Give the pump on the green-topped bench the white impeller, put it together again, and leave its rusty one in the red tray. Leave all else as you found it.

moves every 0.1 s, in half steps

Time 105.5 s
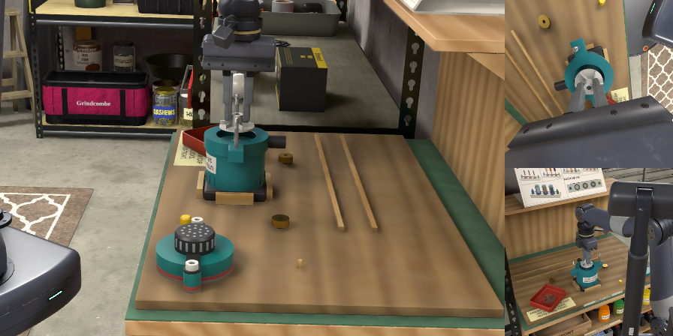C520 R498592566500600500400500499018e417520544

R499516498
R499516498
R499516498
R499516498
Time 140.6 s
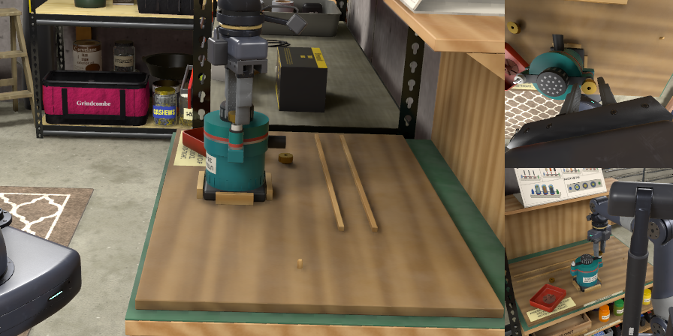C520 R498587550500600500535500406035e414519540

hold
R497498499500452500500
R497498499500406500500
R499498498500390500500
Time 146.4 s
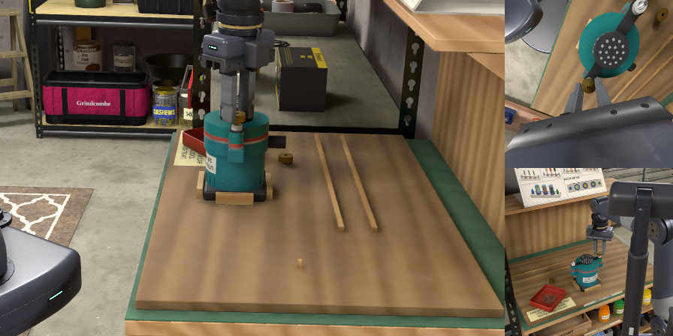C520 R498586550500600500574500568025e414519539

R497500499498612501500
R497500499498610501500
R497500499500610500500
R497500499500610500500
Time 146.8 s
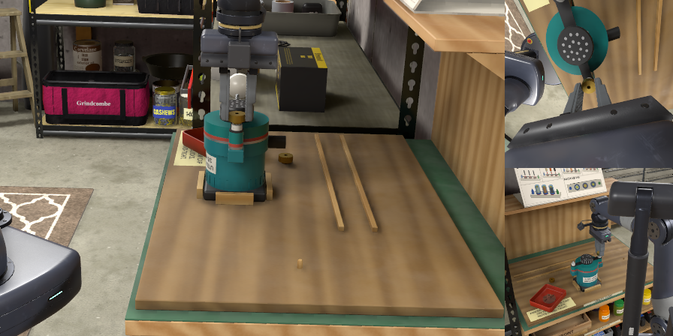C520 R498587550500600500600500491025e414519539

R497500499500610500500
R497500499500610500500
R497500499498610501500
R497500499498604501510
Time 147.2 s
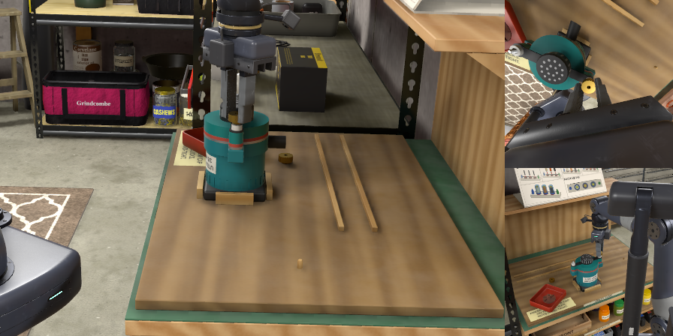C520 R498587550500600500561500420025e414519539

R499500498500564500500
R499500498499522498500
hold
hold
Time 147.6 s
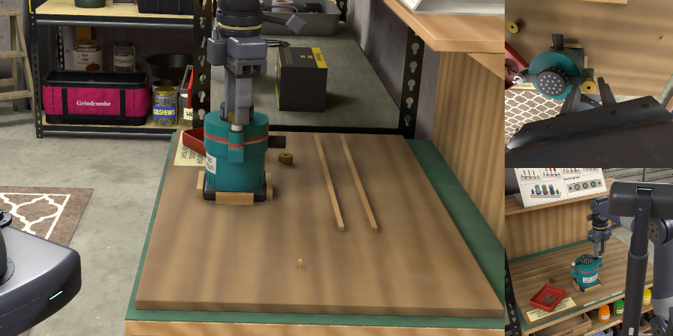C520 R498587550500600500535500407035e414519539

hold
R497498499500454500500
R497498499501408502500
R499498498501392502500
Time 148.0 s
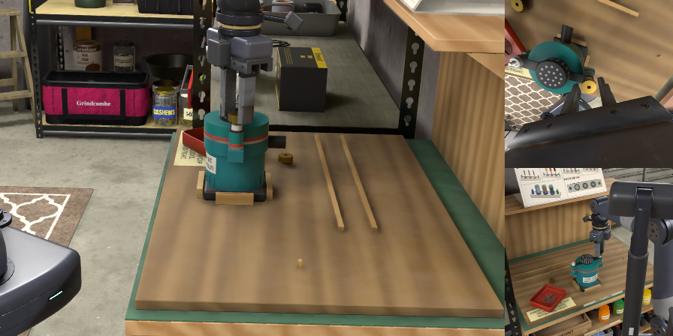C520 R498587550500600500565500424035e414519540

R499500498500390500500
R499498498502390499500
R497498499502392499500
R499500498500390500500
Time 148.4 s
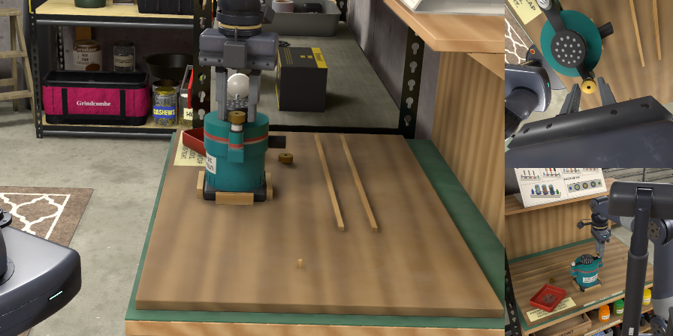C520 R498587550500600500600500495035e414519539

R497500499500390500500
R497498499501390502500
R499498498501390502500
R499500498500390500500
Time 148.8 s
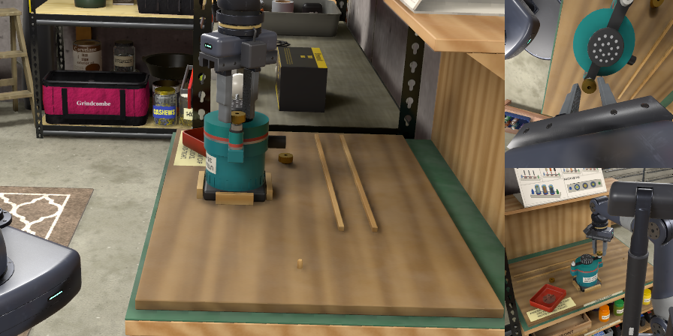C520 R498587550500600500571500571035e414519540

R499500498502390499500
R497498499503390501500
R497498499501392502500
R497498499500390500500
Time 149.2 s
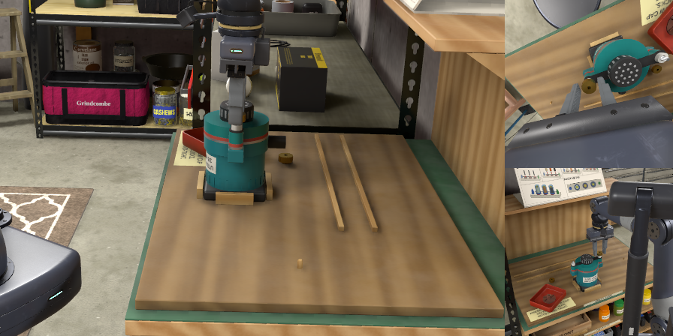C520 R498587550500600500496500600035e414519539

R499498498500390500500
R499500498500390500500
R499500498502388499500
R497498499502390499500
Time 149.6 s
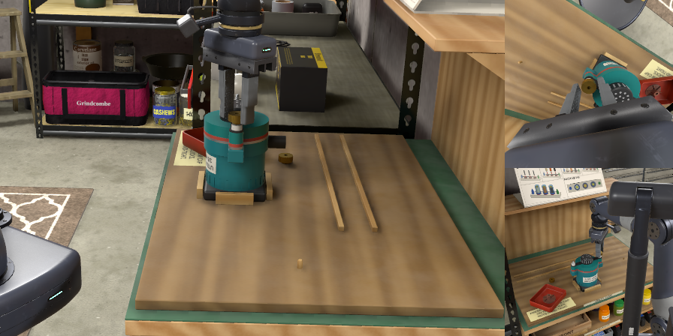C520 R498587550500600500423500564035e414519539

R497498499500392500500
R497500499500390500500
R499500498500390500500
R499498498500390500500
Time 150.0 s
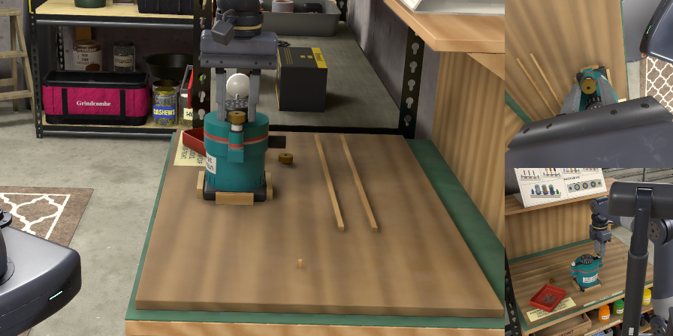C520 R498587550500600500401500487035e414519539

R499498498500390500500
R497498499501390502500
R497500499501390502500
R499500498502390499500
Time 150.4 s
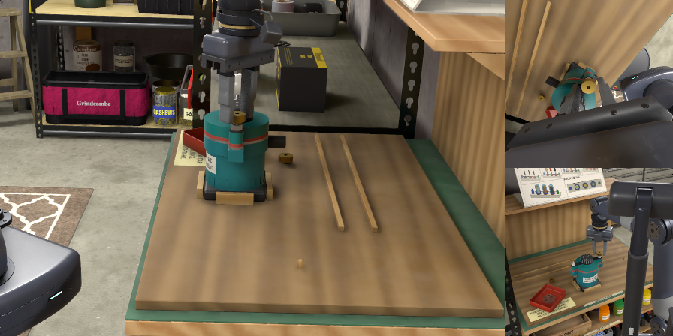C520 R498587550500600500434500425035e415519540

R499498498502398499500
R499498498500436500500
hold
hold
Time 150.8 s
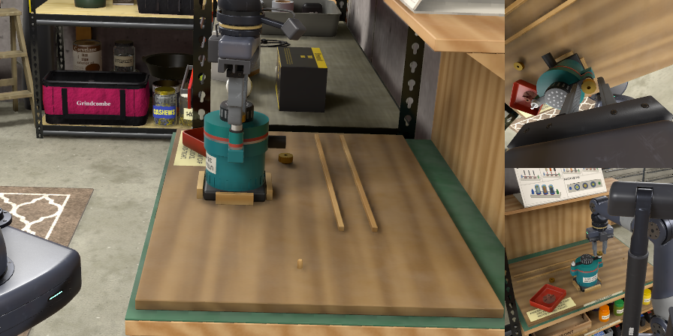C520 R498587550500600500488500401035e415519540

R497498499500500500482
hold
hold
hold
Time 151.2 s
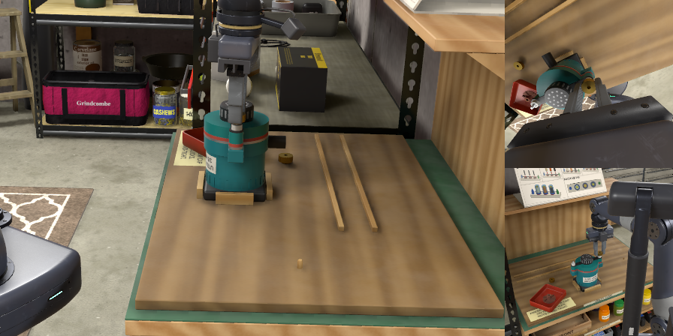C520 R498587550500600500488500401025e414519540

hold
hold
R499498498500546500500
R499500498500594500500
R499500498499610498500
